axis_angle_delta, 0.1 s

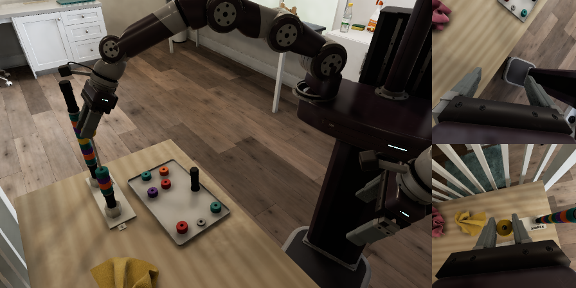R 588 -597 344, 53 -17 -83, -31 -95 0, 35. L 420 60 327, -5 -40 -92, -98 -16 12, 94. Base. Camera 873 60 763, -63 -49 -60, -61 79 0

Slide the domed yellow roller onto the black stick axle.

right position: 0.1 0.0 -0.8; rotation: 0.20 -0.98 0.10 0.1; gripper: 0.0
left position: 0.0 0.0 0.0
base: 0.0 0.0 0.0
